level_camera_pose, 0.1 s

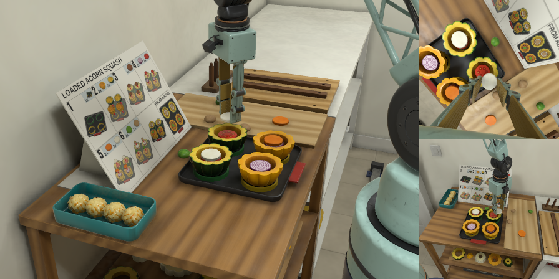R 56 598 1278, 0 100 2, -46 -2 89, 48. Base. Camera 713, 0 48 88, 100 0 0
R514650570500600502454498589048 B500500500

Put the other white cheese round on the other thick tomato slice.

R512653563500600500454500589046
